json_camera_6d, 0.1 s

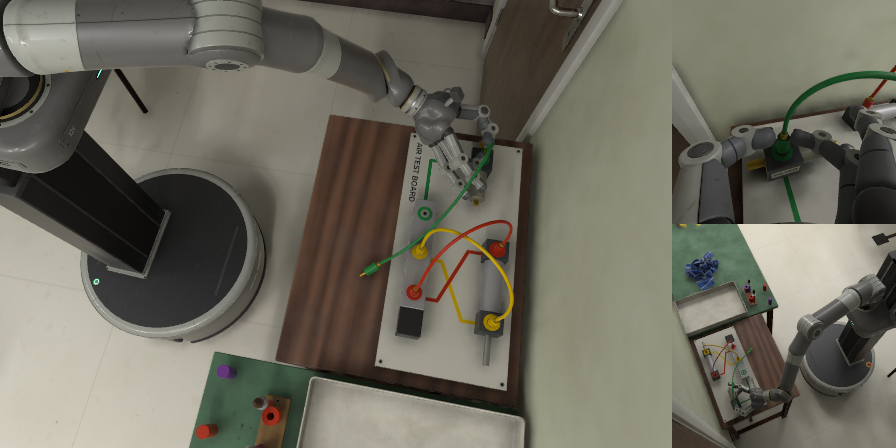R 318 -152 1024, 84 53 12, -48 83 -30, 18, tips 0 -23 158, 30 95 176, 0 19 161, -30 95 177. Camera 1008, -3 -34 -94
{"arm": {"position": [0.318, -0.152, 1.024], "rotation": [0.260, -0.191, -0.947, -0.476, 0.827, -0.298], "gripper": 0.018, "thumb": [0.000, -0.023, 0.158], "index": [0.030, 0.095, 0.176], "middle": [0.000, 0.019, 0.161], "ring": [-0.030, 0.095, 0.177]}}

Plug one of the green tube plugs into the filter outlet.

{"arm": {"position": [0.322, -0.151, 1.019], "rotation": [0.260, -0.191, -0.947, -0.477, 0.827, -0.297], "gripper": 0.019, "thumb": [0.000, -0.023, 0.158], "index": [0.030, 0.101, 0.173], "middle": [0.000, 0.019, 0.161], "ring": [-0.030, 0.102, 0.174]}}
